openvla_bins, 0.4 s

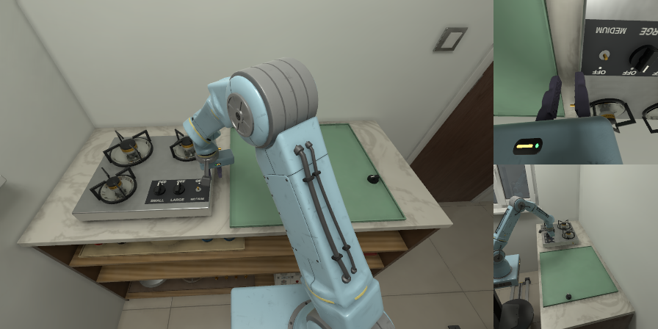R -117 37 724, 0 69 73, -96 21 -19, 23. Base. Camera 1542, 0 -68 -73

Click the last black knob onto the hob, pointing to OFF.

203 123 135 127 95 93 80 128 128 128
